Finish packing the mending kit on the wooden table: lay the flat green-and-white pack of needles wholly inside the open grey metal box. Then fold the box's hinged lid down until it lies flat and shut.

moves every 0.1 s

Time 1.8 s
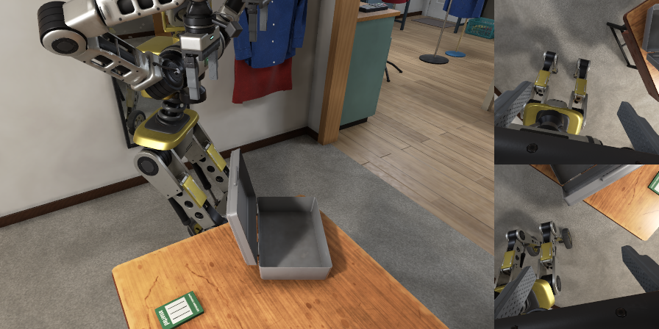C535 R476585447500600500473499404110e407549439 L509573514500600500473500404110e512532585

hold
R498507492500502499500
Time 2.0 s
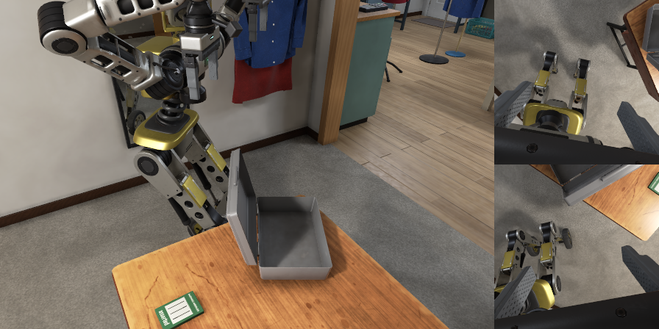C535 R476585446500600499473499404110e407549439 L509573515500600500473500404110e512532585

R494519480499506498500
R491529470498509498500e485525491
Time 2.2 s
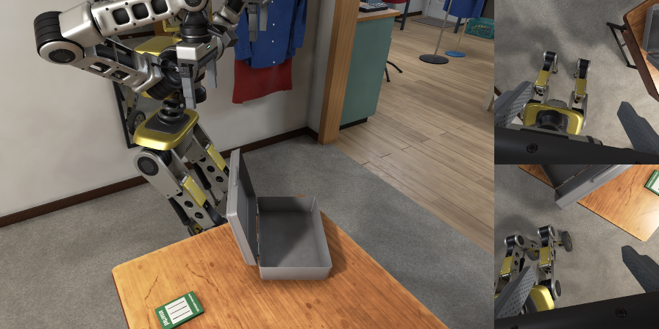C535 R474590441502600499468499405110e405553437 L509573514500600500473500404110e512532585

R490534464498510497500e482526495
R489536461497511497500e480524499
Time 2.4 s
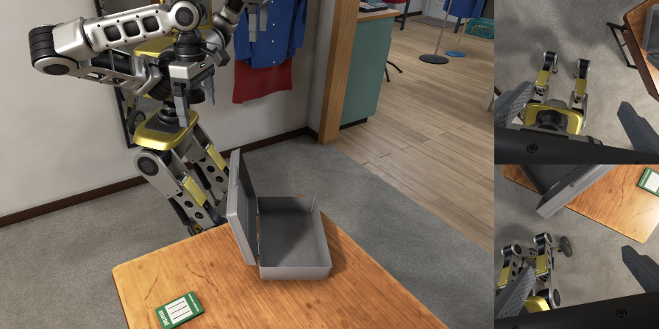C535 R472598433504600497460499408110e401559436 L509573515500600500473500404110e512532585

R489537460497511497500e481519503
R489538460497511497500e483513507
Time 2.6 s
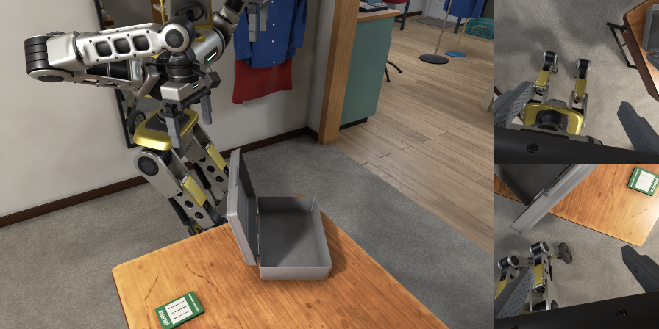C535 R470604427505600496455498411110e397563436 L509573514500600500473500404110e512531585

R489538460497512497500
R489537459497512497500
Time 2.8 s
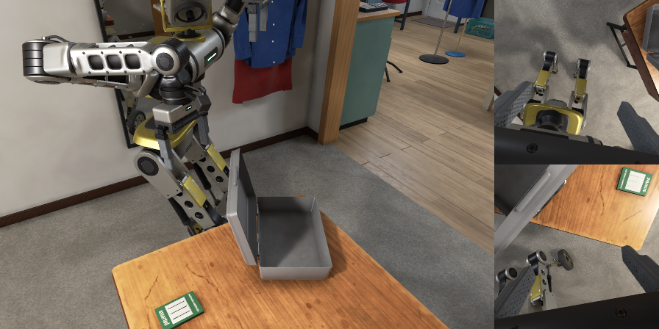C535 R467615416507599493445498416110e394566437 L509573515500600500473500404110e512532585

R489537459496512496500
R488537459496512496500
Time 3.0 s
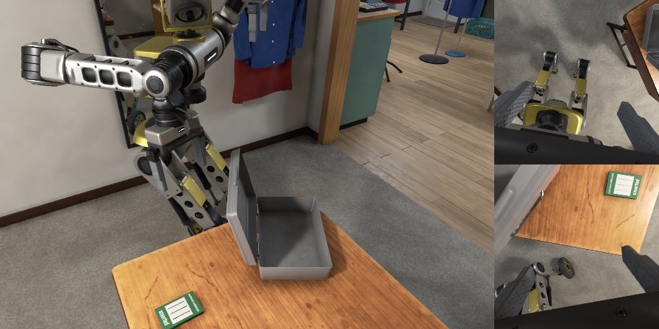C535 R465623407510599490438498422110e392567438 L509573514500600500473500404110e512532585

R488537459497512497500
R488537458497511497500
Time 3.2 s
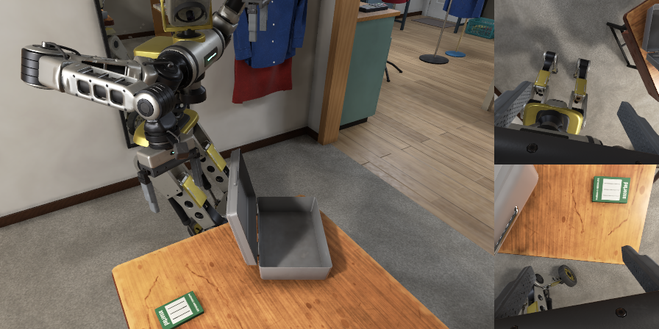C535 R462631398511599488431498427110e392568438 L509573515500600500473500404110e512532585

R488537458497511497500
R488537459496512496500
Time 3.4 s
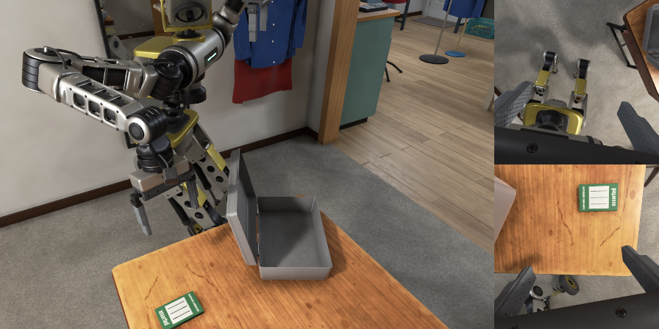C535 R459639390512598485426499433110e393570436 L509573514500600500473500404110e512532585

R489537460496513496500
R492533465497512497500
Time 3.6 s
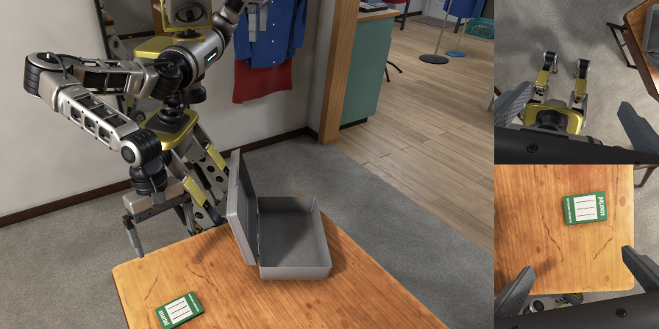C535 R457647382513597481420499441110e394572434 L509573514500600500473500404110e512532585

R497528473497510497500
R499518483498507498500
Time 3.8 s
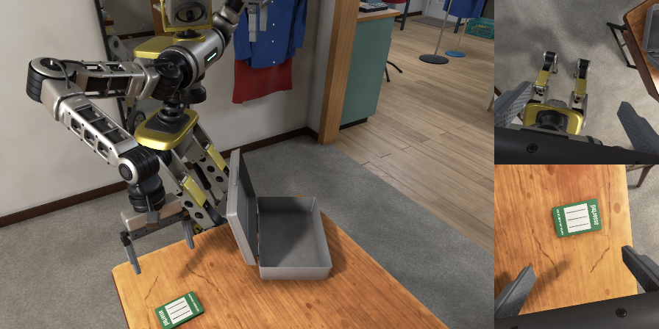C535 R457653377514597479416500446110e396574431 L509573514500600500473500404110e512532585

R500507493
R500501498499501500500
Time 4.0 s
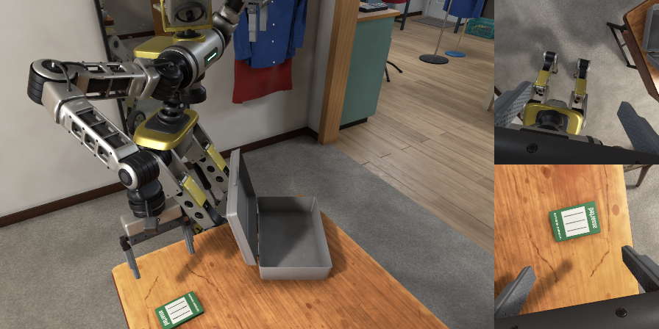C535 R457654376514597479415500447110e397575430 L509573514500600500473500404110e512532585

hold
hold
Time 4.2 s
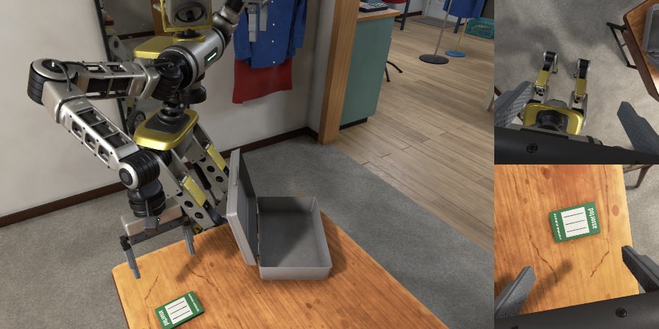C535 R457654376514597478415500447110e397574430 L509573515500600500473500404110e512532585

R503506494
R509516484
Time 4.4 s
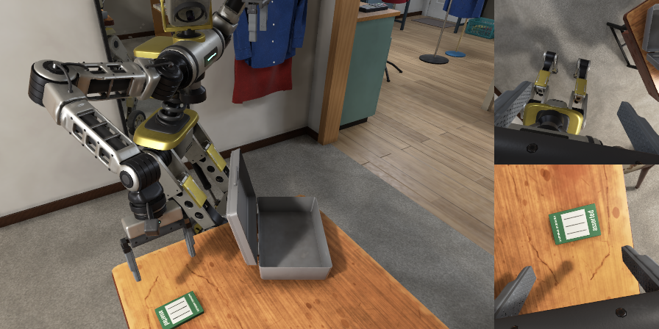C535 R457655375514597478415500447110e398575429 L509573515500600500473500404110e512532585

R515526476
R517531472
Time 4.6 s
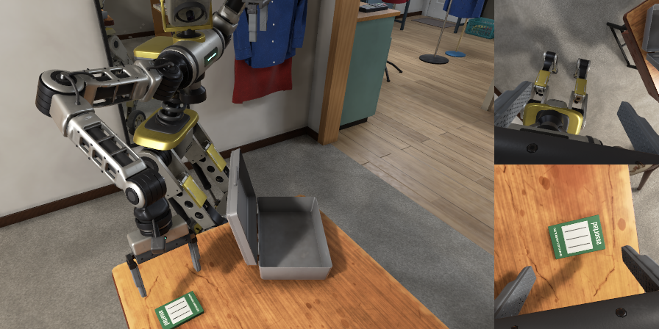C535 R461662368514597478415500447110e403579425 L509573514500600500473500404110e512532585

R513532478
R508530487
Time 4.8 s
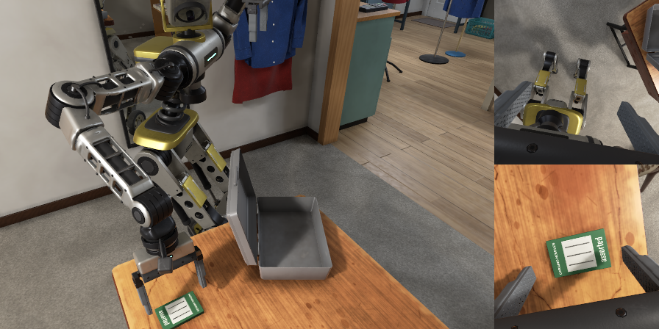C535 R464669364513597478415500447110e408583421 L509573514500600500473500404110e512532585

R503525495
R501519499
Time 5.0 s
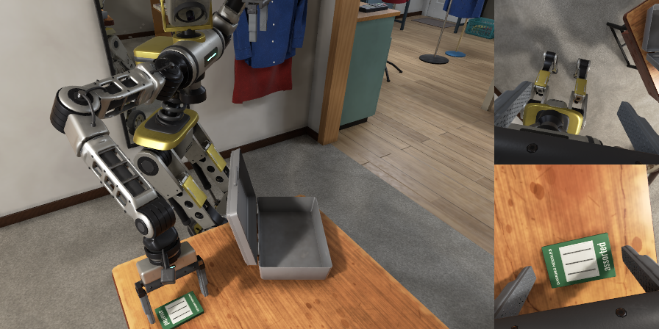C535 R464674363513597478415500447110e411585419 L509573514500600500473500404110e512532585

R500513500
R500508500
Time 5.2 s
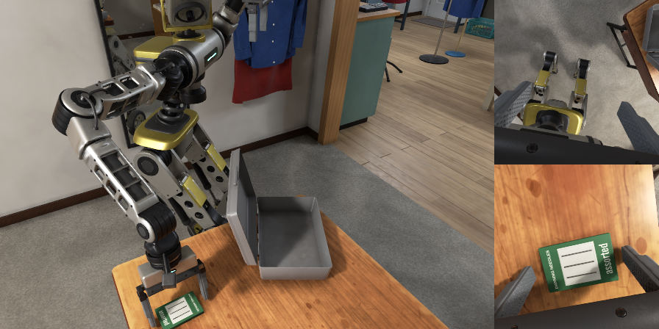C535 R464676363514597478415500447110e412586418 L509573514500600500473500404110e512532585

R500504500
hold
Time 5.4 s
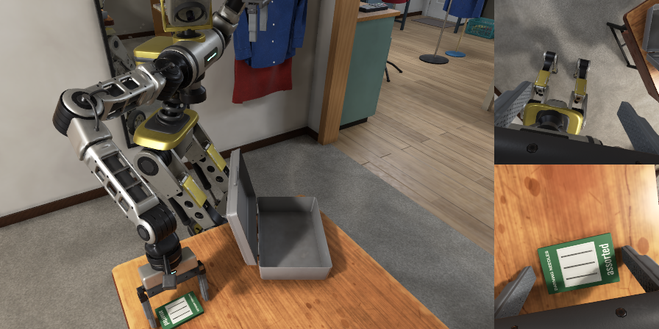C535 R464677363514597478415500447110e413587418 L509573514500600500473500404110e512532585

hold
R500500500500500500495
hold
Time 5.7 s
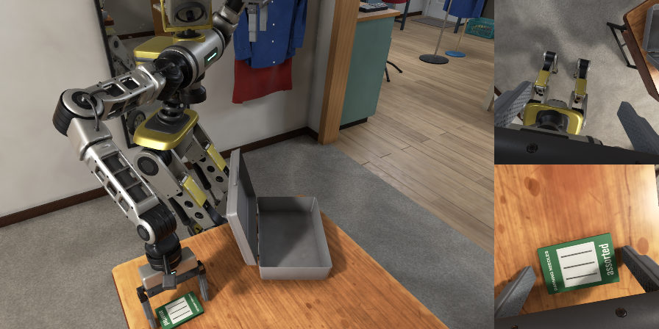C535 R464677363514597478415500447108e413587418 L509573514500600500473500404110e512532585

R500500500500500500495
R500500500500500500495
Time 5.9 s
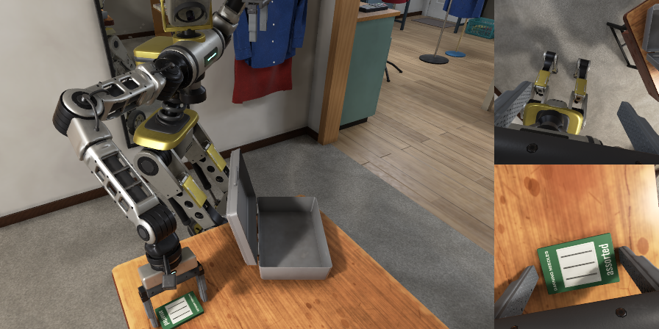C535 R464677363514597478415500447103e413587418 L509573514500600500473500404110e512532585

R500500500500500500495
R500500500500500500495
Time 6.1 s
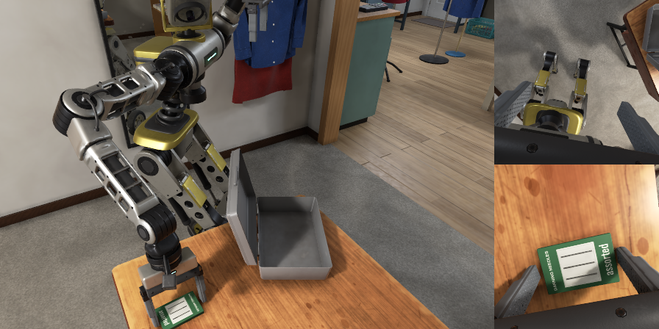C535 R464677363514597478415500447098e413587418 L509573514500600500473500404110e512532585

R500500500500500500495
R500500500500500500495
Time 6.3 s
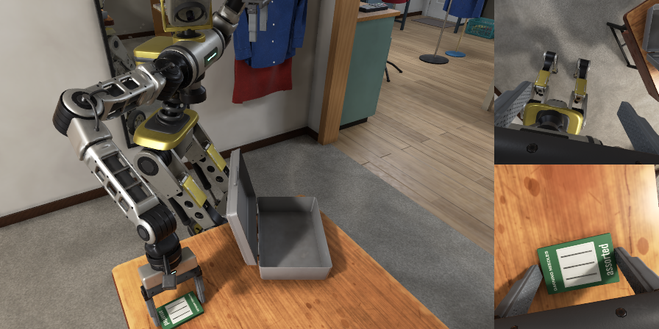C535 R464677363514597478415500447093e413587418 L509573514500600500473500404110e512532585

R500500500500500500495
R500500500500500500495
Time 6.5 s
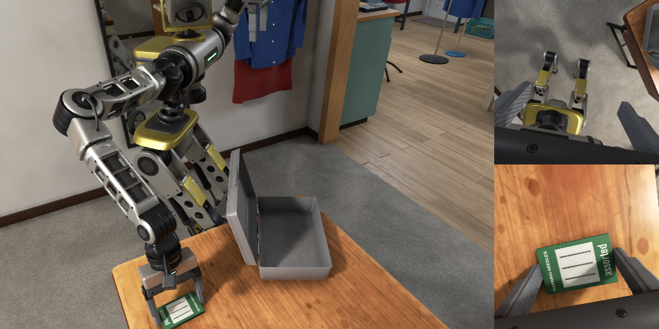C535 R464677363514597478415500447090e413587418 L509573514500600500473500404110e512532585

hold
hold
R500500500500500500495
R500500500500500500495
R500500500500500500504
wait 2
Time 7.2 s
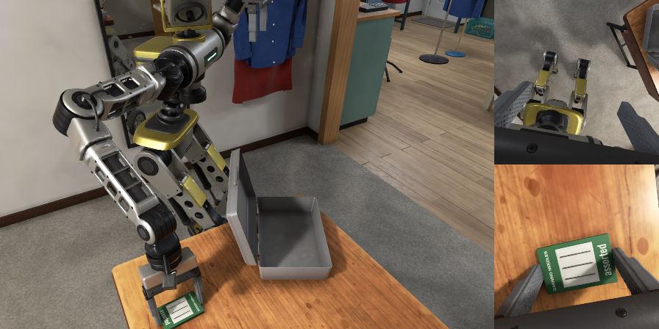C535 R464677363514597478415500447088e413587418 L509573514500600500473500404110e512532585

R500499500
R500496500e498498500 L500496500e500496500
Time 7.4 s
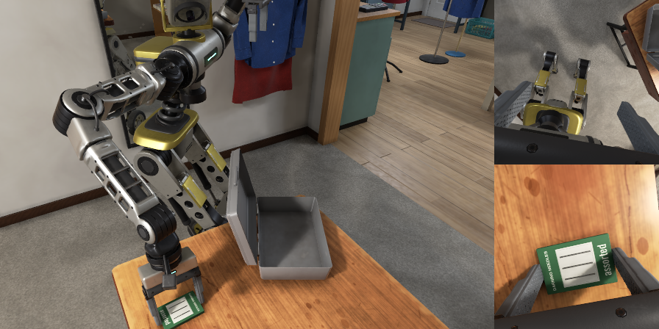C535 R464677363513597478415500447088e413587418 L509573514500600500473500404110e512532585

R500490500e498491500 L500489500e500489500
R500483500e500483500 L500483500e500482500
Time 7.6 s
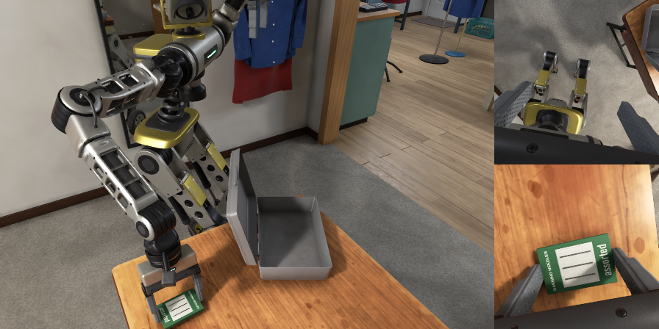C535 R464675363514597478415500447088e412585418 L509570514500600500473500404110e512529585

R500478500e499479500 L500478500e500479500
R500473500e498477501 L500474500e499478499
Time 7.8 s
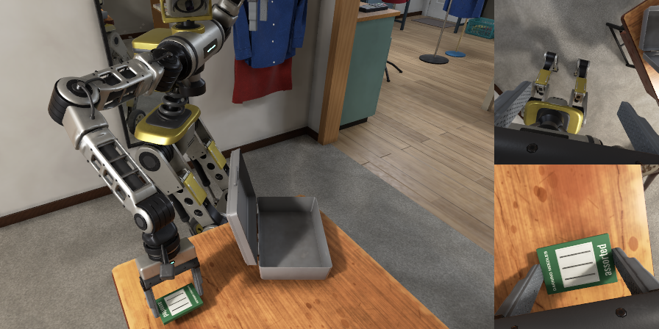C535 R464669363514597478415500447088e412580418 L509564514500600500473500404110e512525585

R500474500e498477501 L500474500e499479499
R500478500e500479500 L500478500e500480500
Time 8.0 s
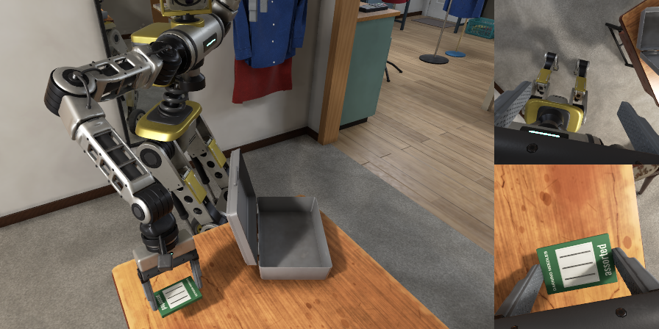C535 R464663363514597478415500447088e412575419 L509558515500600500473500404110e511520585

R500480500e500480500 L500480500e500480500
R500480500e500480500 L500480500e500480500
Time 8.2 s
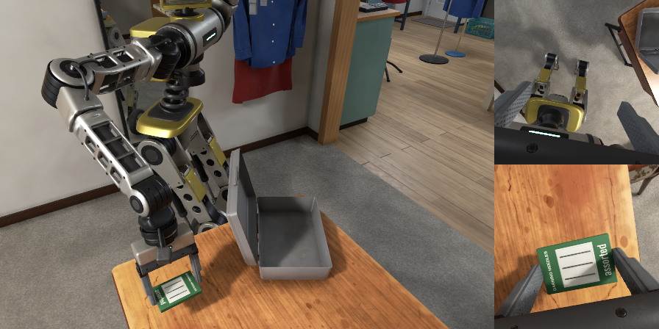C535 R464659363513597478415500447088e412571419 L509554514500600500473500404110e511516585

R500480500e500480500 L500480500e500480500
R500481500e500480500 L500481500e500480500
